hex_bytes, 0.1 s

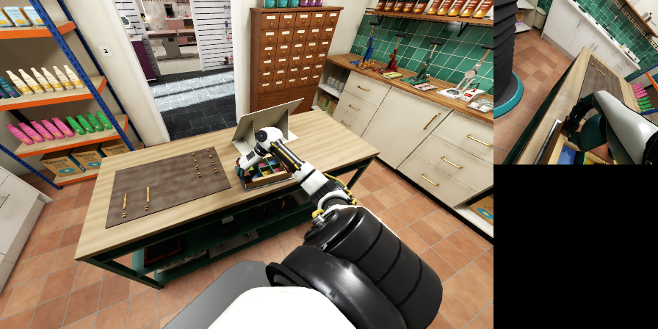R 8 596 494, 0 100 0, -95 0 -32, 19, tips 15 30 124, 24 64 125, 6 64 124, -10 43 56, -22 41 51. Base. Head -40 46. Camera 693, 0 72 69, 100 0 0

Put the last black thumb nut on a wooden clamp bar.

800800800800800800F3F800800800800800800800800800800800800800800800800800800800800
